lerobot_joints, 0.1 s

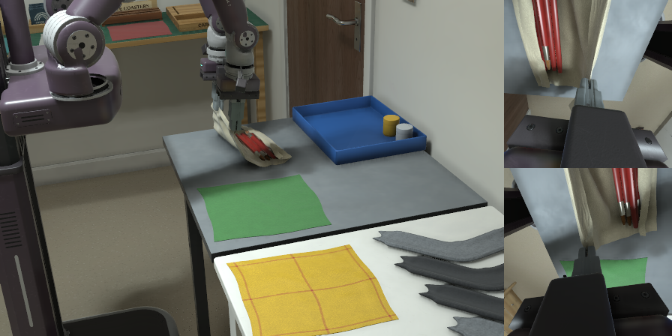R joints -14 45 5 109 9 27 -84, 408 -85 118, -12 4 -99, 99 0 -12, 2. L joints -14 42 14 105 9 25 -84, 403 87 108, -12 -4 -99, -99 -1 12, 2. Torso joints 772. Base. Camera 70 -1647 766, 21 88 -43, 97 -25 -5
{"right_j1.pos": -14.2, "right_j2.pos": 45.4, "right_j3.pos": 4.8, "right_j4.pos": 109.3, "right_j5.pos": 8.6, "right_j6.pos": 26.9, "right_j7.pos": -83.8, "right_grip.pos": 2, "left_j1.pos": -14.2, "left_j2.pos": 41.8, "left_j3.pos": 14.2, "left_j4.pos": 104.8, "left_j5.pos": 9.2, "left_j6.pos": 25.4, "left_j7.pos": -83.8, "left_grip.pos": 2, "t1.pos": 772.5, "forward.pos": 0.0, "left.pos": 0.0, "turn_left.pos": 0.0}

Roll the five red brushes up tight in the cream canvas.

{"right_j1.pos": -14.4, "right_j2.pos": 46.7, "right_j3.pos": 5.6, "right_j4.pos": 109.0, "right_j5.pos": 9.0, "right_j6.pos": 25.6, "right_j7.pos": -84.0, "right_grip.pos": 0, "left_j1.pos": -14.2, "left_j2.pos": 42.5, "left_j3.pos": 15.1, "left_j4.pos": 105.1, "left_j5.pos": 10.5, "left_j6.pos": 24.0, "left_j7.pos": -85.1, "left_grip.pos": 0, "t1.pos": 772.4, "forward.pos": -0.1, "left.pos": 0.0, "turn_left.pos": 0.0}
